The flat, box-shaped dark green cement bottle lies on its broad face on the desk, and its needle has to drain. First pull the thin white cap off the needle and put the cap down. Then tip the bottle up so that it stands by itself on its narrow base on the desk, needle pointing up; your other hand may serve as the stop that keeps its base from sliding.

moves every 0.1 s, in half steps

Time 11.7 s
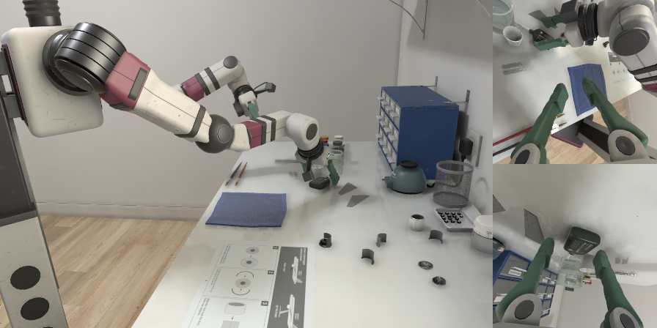C520 R551606504533582546419500558068e479552450 L509572512534570438490437423026e434543523

R503514501
R504506498
hold
R501500497
hold
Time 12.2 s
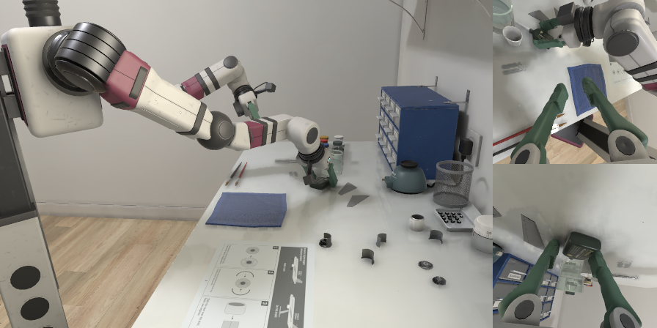C520 R551608504533582546419500559047e479551451 L509572512534570438490437423026e434543523

hold
hold
hold
R495486494500498500500
R490474485500492500500
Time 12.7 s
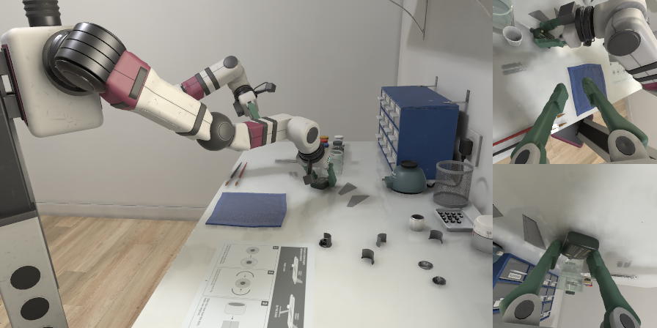C520 R551607504533582546419500558043e479552450 L509572512534570438490437423026e434543523

R485468474502486499500
R483470464500480500500
R482482458500472500500
R483492455500466500500
R482500453500464500500
